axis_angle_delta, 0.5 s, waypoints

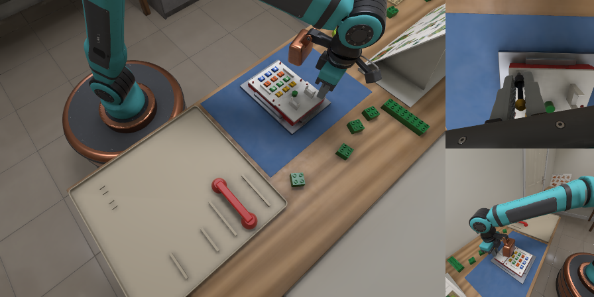R 799 237 68, 0 -1 -100, -1 -100 1, 13. Camera 846 -274 646, -27 33 -91, 81 59 -3

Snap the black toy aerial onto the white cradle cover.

position: 0.0 0.0 -1.4; rotation: -1.00 0.06 0.00 1.1; gripper: 0.0
